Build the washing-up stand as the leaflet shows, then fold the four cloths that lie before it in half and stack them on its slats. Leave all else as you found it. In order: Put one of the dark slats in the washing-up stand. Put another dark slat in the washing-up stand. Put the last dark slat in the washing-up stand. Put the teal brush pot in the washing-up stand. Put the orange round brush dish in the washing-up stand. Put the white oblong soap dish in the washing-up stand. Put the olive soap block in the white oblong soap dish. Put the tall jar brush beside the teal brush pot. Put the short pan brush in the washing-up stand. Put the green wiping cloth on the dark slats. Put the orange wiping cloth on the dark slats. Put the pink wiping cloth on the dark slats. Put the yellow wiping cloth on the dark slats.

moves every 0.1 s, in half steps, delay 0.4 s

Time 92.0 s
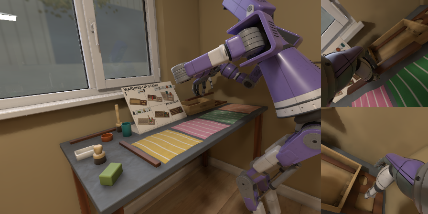C512 R605538606500600500447500585088t515495625i521598625m504599625r488599622e670527547 L570541526498600493563496422020t515472625i521438625m504437626r488440621e532501458

L532504550498502499500e536496543
L514508550e531496534
L495512555496500498500t500486496
L481516555496500498500
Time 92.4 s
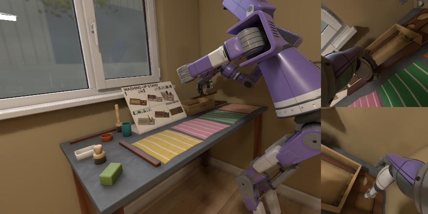C512 R605538606500600500447501585088t515495625i521598625m504599625r488599622e670527547 L580542536497600491562495422020t515472625i521438625m504437626r488440621e540502471

L474516558497500497500
L468516556497500497500
L468516556497500497500
L472518553497500497500
